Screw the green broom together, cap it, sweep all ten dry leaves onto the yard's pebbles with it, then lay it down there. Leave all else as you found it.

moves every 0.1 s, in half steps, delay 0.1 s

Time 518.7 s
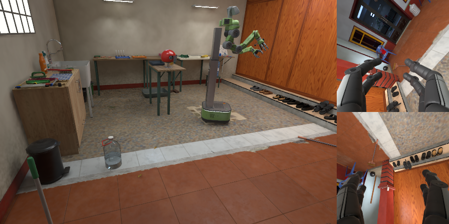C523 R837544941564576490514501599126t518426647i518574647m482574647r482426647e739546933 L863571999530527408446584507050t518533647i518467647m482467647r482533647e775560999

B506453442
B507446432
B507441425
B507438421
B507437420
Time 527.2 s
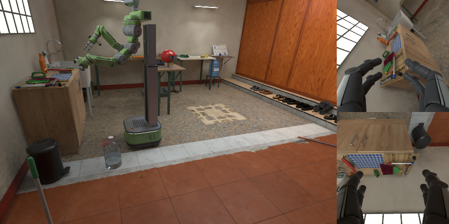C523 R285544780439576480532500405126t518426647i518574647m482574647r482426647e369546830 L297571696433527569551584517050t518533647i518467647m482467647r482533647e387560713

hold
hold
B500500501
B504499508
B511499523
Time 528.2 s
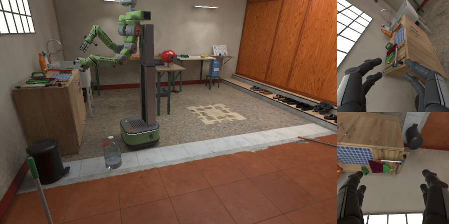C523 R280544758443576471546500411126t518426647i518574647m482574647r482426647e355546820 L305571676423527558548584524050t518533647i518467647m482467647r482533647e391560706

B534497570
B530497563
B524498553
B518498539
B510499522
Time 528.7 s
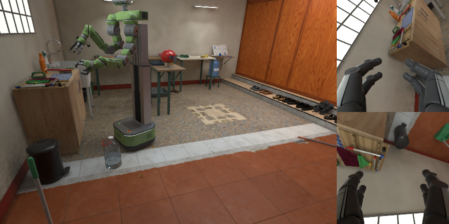C523 R279544721451577459565500424126t518426647i518574647m482574647r482426647e338546799 L322571647412527539541584535050t518533647i518467647m482467647r482533647e399560698

B504499510
B505496514
B511492529
B519488547
B524486559
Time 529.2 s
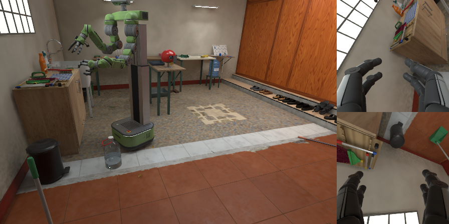C523 R282543711454576454571500429126t518426647i518574647m482574647r482426647e333546793 L330570641409527532538584538050t518533647i518467647m482467647r482533647e402560696

B528484568
B530483573
B530482574
B528483570
B524485562
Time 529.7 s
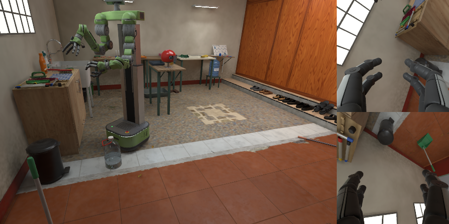C523 R287544681467577445585500448126t518426647i518574647m482574647r482426647e319546774 L351571625404527509528584546050t518533647i518467647m482467647r482533647e409560696

B520488551
B514491537
B508495521
B503497511
B503495515
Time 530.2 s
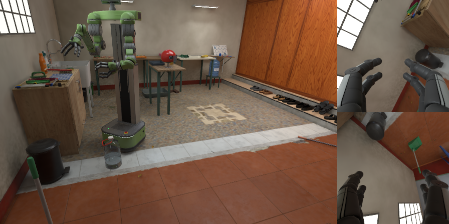C523 R297544663476577441593500463126t518426647i518574647m482574647r482426647e313546760 L369571618404527494520584550050t518533647i518467647m482467647r482533647e415560698

B507489530
B512482547
B516477560
B519474569
B521473573
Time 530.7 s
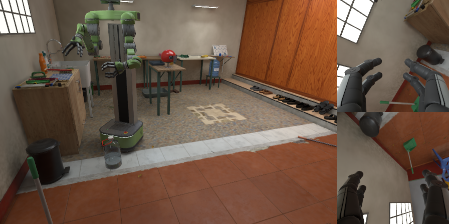C523 R305544654483576438597500475126t518426647i518574647m482574647r482426647e309546752 L382571618405527482514584552050t518533647i518467647m482467647r482533647e417560703

B520473573
B519474570
B516477562
B513482550
B509488534
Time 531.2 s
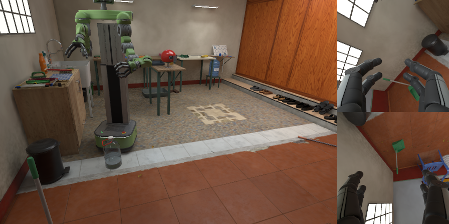C523 R323544637499577436600500499126t518426647i518574647m482574647r482426647e303546733 L406571621413527459501584554050t518533647i518467647m482467647r482533647e420560713

B505494517
hold
hold
hold
hold
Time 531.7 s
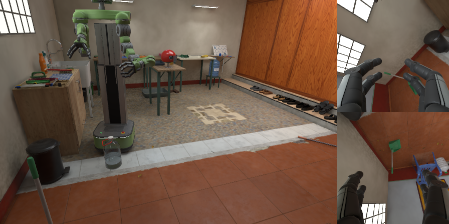C523 R328544634503577436600500506126t518426647i518574647m482574647r482426647e302546728 L413571623416527453497584554050t518533647i518467647m482467647r482533647e420560715

hold
hold
R483500500503506500500
R467502501506514499500t500503500i500497500m500497500r500503500e500506486 Le501498498
R441504500510526497500t500508500i500492500m500492500r500508500e497506476
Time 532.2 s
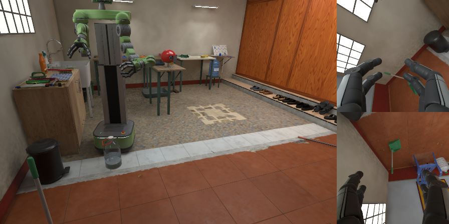C523 R327544634503577436600500504126t518426647i518574647m482574647r482426647e302546728 L413571623416527454497584554050t518533647i518467647m482467647r482533647e420560715

R415506498515538496500t500512500i500488500m500488500r500512500e494498471
R392508496518548496500t500510500i500489500m500489500r500511500e490486466
R377510496521554495500t500508500i500489500m500489500r500511500e483476466 Le501498498
R374514498519558494500t500506500i500489500m500489500r500511500e480478466
R374514504517560493500t500505500i500489500m500489500r500511500e475476470 Le501500498
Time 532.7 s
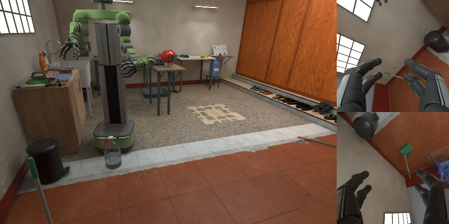C523 R305547633486585449595498470102t518440647i518559647m482559647r482441647e300544721 L413571623416527453497584554050t518533647i518467647m482467647r482533647e420560715

R375518509515560493500t500506500i500489500m500489500r500511500e470476476 Le501502498
R375518514513562492500t500507500i500489500m500489500r500511500e469482475
R374520518510562493500t500508500i500489500m500489500r500511500
R374524521507562493500t500508500i500489500m500489500r500511500
R375526524506562495500t500509500i500488500m500488500r500512500
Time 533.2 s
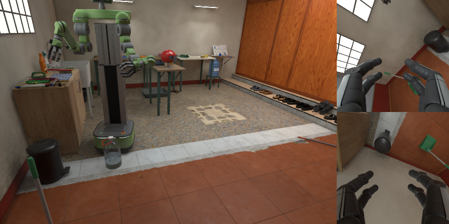C523 R273552635471592473566499425075t518451647i518542647m482542647r482458647e292539715 L413571623416527453497584554050t518533647i518467647m482467647r482533647e420560715

R375526526503562495500t500509500i500489500m500489500r500511500
R376526532501560498500t500509500i500494500m500494500r500506500
R380528537500560500500t500512500i500496500m500496500r500504500
R383530544500558503500t500503500i500494499m500494499r500506499
R385530548499556504500t500510497i500482495m500482495r500518495
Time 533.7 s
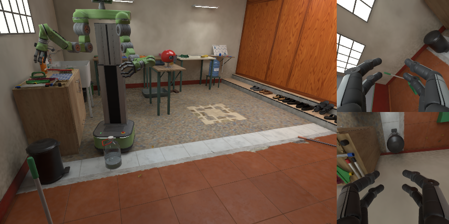C523 R241559643467594494518500402048t518465647i518529647m482529647r482471647e281535712 L412571623416527453497584554050t518533647i518467647m482467647r482533647e420560715

R387532552500554507500t500504500i500501500m500501500r500499500
R390532557501552508500t500503500i500505501m500505501
R395532565501552508500i500509502m500509502r500491502e460512498
R398532570503550510500e460514501
R404534576505548511500e460516501 Le501502498
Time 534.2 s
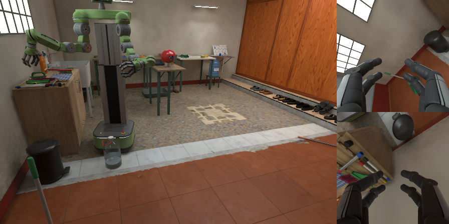C523 R212567657464592512470501405038t518472646i518526647m482526647r482473647e271536712 L412571623416527453497584554050t518533647i518467647m482467647r482533647e420561715

R407532581506548512500
R411534586508548513500
R416534590508546513500
R426536597511544513500
R434536603513544512500
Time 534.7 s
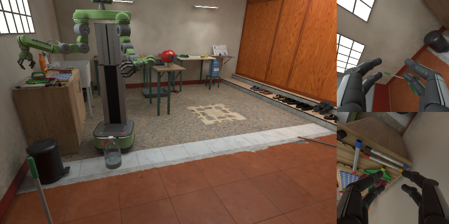C523 R188576678466588533432501427040t518472646i518528647m482528647r482472647e260539713 L412571623416527453497584554050t518533647i518467647m482467647r482533647e420561715

R441538606515544510500
R444536605515544510500
R451540595515538510500
R459544581513532509500
R474546557507522507500
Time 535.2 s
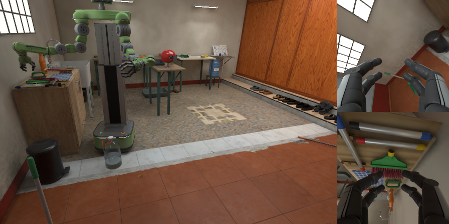C523 R173586705476580555409502458040t518472646i518528647m482528647r482472647e249540717 L412571623416527454497584554050t518533647i518467647m482467647r482533647e420561715

R486540534504512505500
R494530515
R499520504502500501500
hold
R503502500
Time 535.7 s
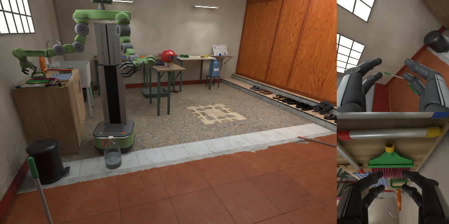C523 R169595714481577561405501469040t518472646i518528647m482528647r482472647e245542718 L412571623416527454497584554050t518533647i518467647m482467647r482533647e420561715

hold
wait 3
R503498502
hold
R503498502
hold
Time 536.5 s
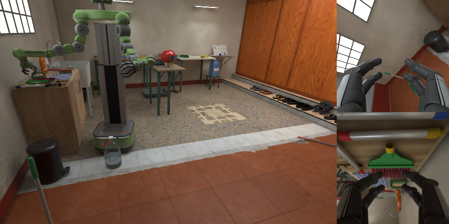C523 R169595713480577561405500469040t518472646i518528647m482528647r482472647e245542718 L412571623416527454497584554050t518533647i518467647m482467647r482533647e420561715

hold
R502498501
R502504504t500502499i500497499m500497499r500503499
R503512507t500506499i500491498m500491498r500509498
R503530512t500501500i500498500m500498500r500502500
R503548517499502502500t500499501i500502501m500502501r500498501
R503560520
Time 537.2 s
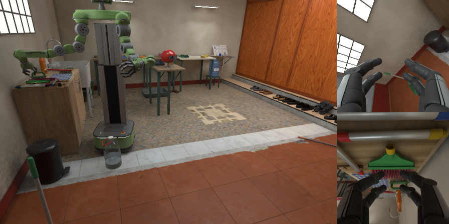C523 R169598714480577561405500469031t518475646i518522646m482522646r482478646e246544718 L412571623416527454497584554050t518533647i518467647m482467647r482533647e420561715

R503564517
R503562512
R503554507500500500500i500501500m500501500r500499500
R502542504
R500532503
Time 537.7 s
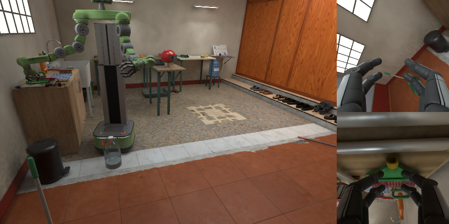C523 R170614717481577561405500470037t518473647i518526647m482526647r482474647e245548719 L412571623416527453497584554050t518533647i518467647m482467647r482533647e420561715

R500524503
R502514501
R502506501
hold
hold
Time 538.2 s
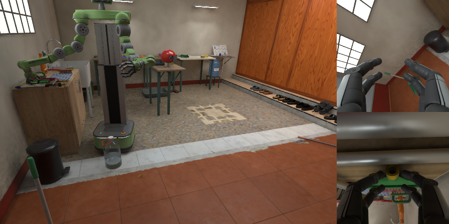C523 R170620717481577561405500470038t518473647i518527647m482527647r482473647e244549719 L412571623416527453497584554050t518533647i518467647m482467647r482533647e420561715

hold
Rt500505500i500495500m500495500r500505500
hold
Rt500505500i500495500m500495500r500505500
Rt500505500i500495500m500495500r500505500
Rt500505500i500495500m500495500r500505500
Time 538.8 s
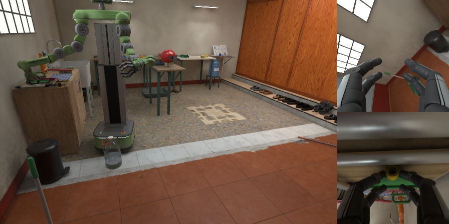C523 R170620717481577561405500470028t518478647i518522647m482522647r482478647e244549719 L412571623416527453497584554050t518533647i518467647m482467647r482533647e420561715

R502500501t500500499i500499500m500495500r500505500
Rm500495500r500505500
Rt500500499m500495500r500505500
Rm500495500r500505500
Rt500499501m500495500r500506500
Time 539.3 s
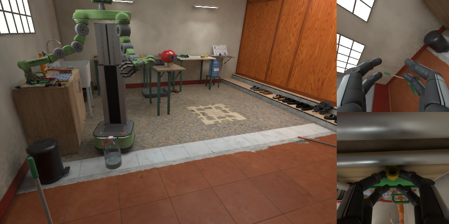C523 R170620717481577561405500470027t518478646i518522647m482515647r482485647e244549719 L412571623416527454497584554050t518533647i518467647m482467647r482533647e420561715

Rm500494500r500506500
Rm500494500r500506500
Rm500494500r500506500
Rt500506498i500492498m500494497r500506497
Rt500517494i500477491m500480489r500520489
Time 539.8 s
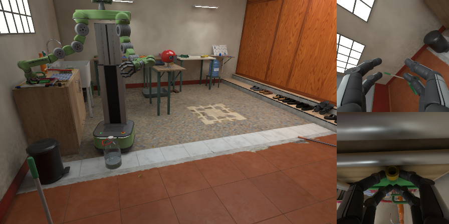C523 R170620717481577561405500470028t518477647i518521647m482507647r482493647e244549719 L412571623416527454497584554050t518533647i518467647m482467647r482533647e420561715

Rt500526489i500465483m500469479r500531479
Rt500528487i500462479m500466476r500534476
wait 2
Rt500514495i500479492m500482490r500518490
Rt500499500i500499500m500499500r500501500
Rt500499500i500501500m500501500r500499500
Rt500499500i500501500m500501500r500499500
Rt500499499i500501499m500501499r500499499
Rt500498500i500502500m500502500r500498500
Rt500492500i500508500m500513500r500487500
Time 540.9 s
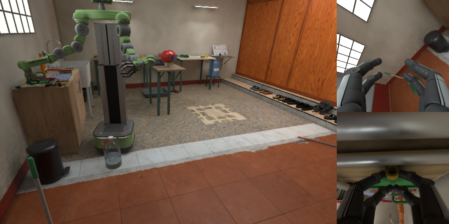C523 R170620717481577561405500470027t518478647i518521647m482508646r482493646e244549719 L412571623416527453497584554050t518533647i518467647m482467647r482533647e420561715

Ri500508500m500517501r500483501
Rt500496500i500504500
Rt500501500i500499500
Rt500504500r500496500
R500500503
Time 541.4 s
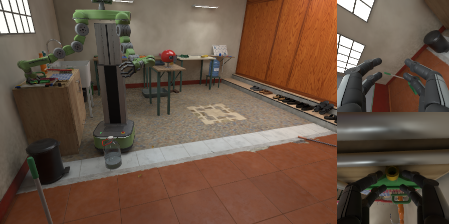C523 R170620717481577561405500470040t518471647i518528647m482524647r482476647e244549719 L412571623416527453497584554050t518533647i518467647m482467647r482533647e420561715

R500502503t500504500i500495500m500495500r500505500
Rt500505500i500495500r500505500
Rt500505500i500495500m500495500r500505500
Rt500505500i500495500m500495500r500505500
Rt500500499i500495500m500495500r500505500
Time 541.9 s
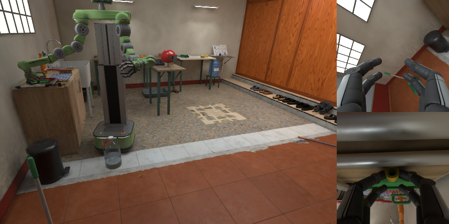C523 R170621717481577561405500470028t518478647i518522647m482520647r482479647e244549719 L412571623416527454497584554050t518533647i518467647m482467647r482533647e420561715

Rt500499500i500499500m500495500r500505500
Rm500495500r500505500
Ri500501499m500495500r500505500
Rm500495500r500505500
Rm500495500r500505500
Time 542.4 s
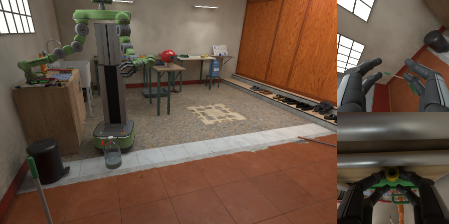C523 R170621717481577561405500470028t518477647i518521647m482513647r482487647e244549719 L412571623416527454497584554050t518533647i518467647m482467647r482533647e420561715

Rm500495500r500505500
Rm500495500r500505500
Rt500502499m500499499r500501499
Rt500512496i500485495m500486493r500514493
Rt500522491i500471487m500473483r500527483
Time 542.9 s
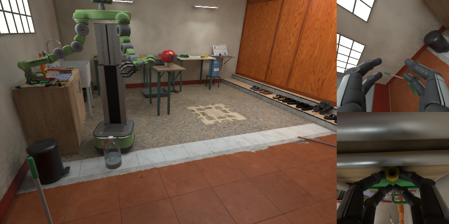C523 R170621717481577561405500470028t518478647i518522646m482507647r482492647e244549719 L412571623416527454497584554050t518533647i518467647m482467647r482533647e420561715

Rt500527487i500463480m500466476r500534476
Rt500526488i500464481r500533477
Rt500525488
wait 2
R502490504496500499500
R501480506491500499500
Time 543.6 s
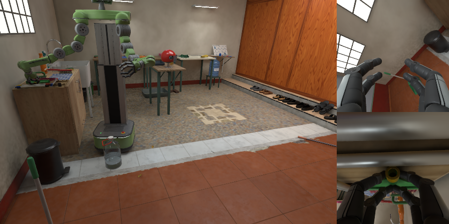C523 R170621717481577561405500470021t518482645i518519645m482505645r482495645e244549719 L412571623416527454497584554050t518533647i518467647m482467647r482533647e420561715

R500464510484500496500
R497448515477500494500e511498530
R495430521470500491500e508494537
R494422525464500489500e501482540 Le501496498
R491416533460500486500
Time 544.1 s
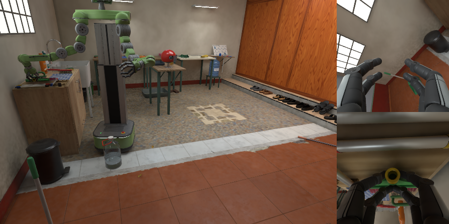C523 R169611719484586548405500470020t519482645i518518645m482505645r482495645e247549725 L412571623416527454497584554050t518533647i518467647m482467647r482533647e420561715

R491414540459502485500
R486414547456502486500
R483416554456500486500
R481422560456500486500
R481426565456500486500
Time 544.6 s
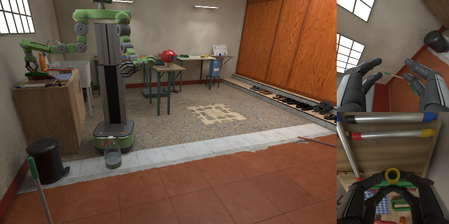C523 R166590728495599514405499470020t519482645i518518645m482505645r482495645e244540738 L412571623416527454497584554050t518533647i518467647m482467647r482533647e420560715

R482434566454500485500
R481436565454500485500
R484442557454500485500e452444564
R488448548456500486500e452458559
R492452531458500487500e462466554
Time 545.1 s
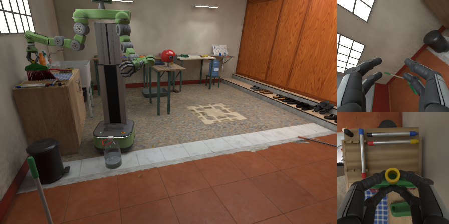C523 R162574743508596474405500470020t519482645i518518645m482505645r482495645e233524754 L412571623416527454497584554050t518533647i518467647m482467647r482533647e420560715

R497450515459502488500e469462544 Le500500500
R502448501467500491500e478462531 Le500502500
R504444491476500493500e486464517
R505438479485500497500 L502500504502498501500
R505438469e497474490 L498504506506496502500t500497500i500503500m500503500r500497500
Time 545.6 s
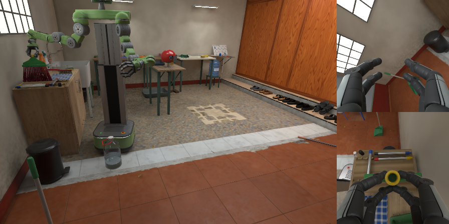C523 R161561745517583446405500470019t518482645i518517645m482505645r482495645e226515763 L412571624416527454497584554050t518533647i518467647m482467647r482533647e420561715

R509448450498498499500e503490475 L491508513514494505500t500497499i500505499m500505499r500495499e495510507
R512460428 L484508518520490507500t500488497i500518495m500518495r500482495
R517478404498496499500 L477514525526486509500t500499500i500502500m500502500r500498500
R523490389 L475518529532484511500t500491499i500511498m500511498r500489498
R531496382500496500500e521530444 L473516530533484512500t500503501i500494502m500494502r500506502
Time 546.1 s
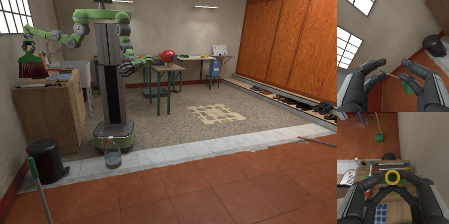C523 R163550730518581444405500469019t518482645i518517645m482505645r482495645e227512756 L409573627418530451490576564031t518525645i518478644m482478644r482522644e416564720

R541496381500496500500 L475516531533484512500t500502501
R549496383497496500500 L475518531533484512500
R554494384497496500500 L475516529533484512500
R557496386498496499500 L473516530533484512500
R559496387498496499500 L473516530533484512500i500499500r500501500
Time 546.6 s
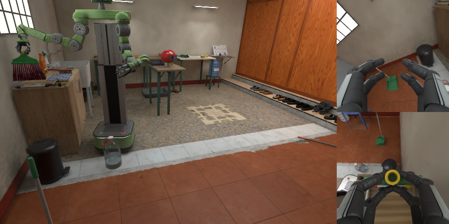C523 R173550698520581445406500466019t518482645i518517645m482505645r482495645e235519742 L402578634422537449472551581039t518528647i518473646m482473646r482527646e409569729

R562498389498496499500 L473518530533484512500m500499500
R568498391500496500500 L473516530533484512500
R576496397499496502500 L473516530533484512500
R580496409497496500500 L475516529532486511500
R556496446 L486510520520492507500
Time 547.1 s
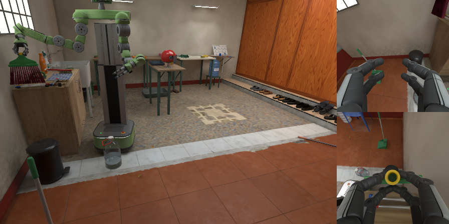C523 R190550669522581446407500463019t518482645i518517645m482505645r482495645e244523730 L394583641426545451456522587040t518528647i518472646m482472646r482528646e402571737

Le494490508
hold
R498496506 L500498503499500502500
hold
hold
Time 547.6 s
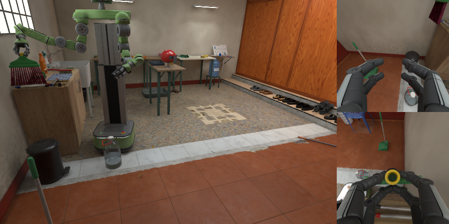C523 R196550662522581446408500462019t518482645i518517645m482505645r482495645e248525728 L392584643426547452452513587040t518528647i518472646m482472646r482528646e401570739

L502500501500500500500
hold
hold
R504496505
hold
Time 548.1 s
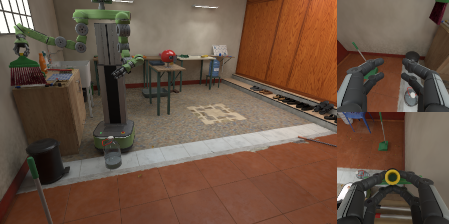C523 R196550662522581446408500462019t518482645i518517645m482505645r482495645e248525728 L392584643426547452451513586040t518528647i518472646m482472646r482528646e401570739

R503496502 L503498502
hold
hold
R541496468500498500500e519512487 L493504510510494503500
R581496432500496500500e537520475 L484510518520490507500
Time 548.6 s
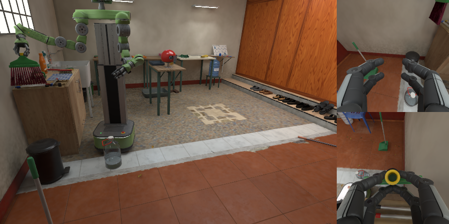C523 R197550662522581446408500462019t518482645i518517645m482505645r482495645e248525728 L392584643426547452451513587040t518528647i518472646m482472646r482528646e401570739

R602496413e548522468 L486510520520490507500
R602496413500496500500e542520469 L493506513512494504500e493496510
R603498419498496499500 L498502506506498502500e497494505
R605502425498496499500 Le499494502
R608508435498496499500e544532477 Le501496498
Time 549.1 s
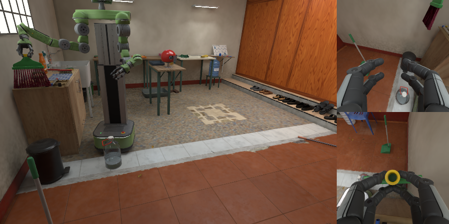C523 R220549642524581447409500459019t518482645i518517645m482505645r482495645e258530721 L389586646427550453446500584040t518528647i518472646m482472646r482528646e398570742

R614512444498496499500e546536481 Le501496498
R618518452498496499500
R623518455500496500500
R624518458500496500500
R624520461498496499500
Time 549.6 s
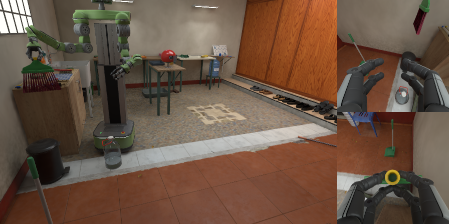C523 R249554627526581448410500456019t518482645i518517645m482505645r482495645e271538717 L389586646427550453446500584040t518528647i518472646m482472646r482528646e398569742

R622522467498496499500
R622524477498494499500
R625524486e544528507 Le501498498
R627528495498496499500
R627528498498496499500
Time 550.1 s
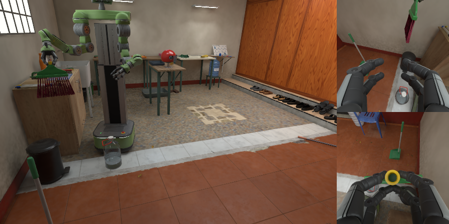C523 R281560619527581448412500453019t518482645i518517645m482505645r482495645e283543718 L389586646427550453446500584040t518528647i518472646m482472646r482528646e398569742

R623528500498496499500
R618528503500496500500
R609526506501496498500
R594522513
R583518518498496499500
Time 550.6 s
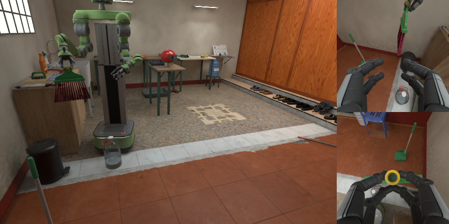C523 R312568618529581449413500450019t518482645i518517645m482505645r482495645e293548721 L389586646427550453446500584040t518528647i518472646m482472646r482528646e398569742

R575516522
R571516524
R567516526
R569516525498498499500
R569516525500496500500
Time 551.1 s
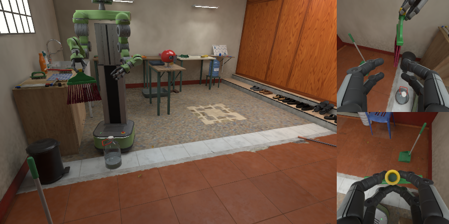C523 R332573623530581449414499449019t518482645i518517645m482505645r482495645e298551725 L389586646427550453446500584040t518528647i518472646m482472646r482528646e398569742

R569516525
R569514525500498497500
R569516525500498497500
R563514523
R554512521500496500500
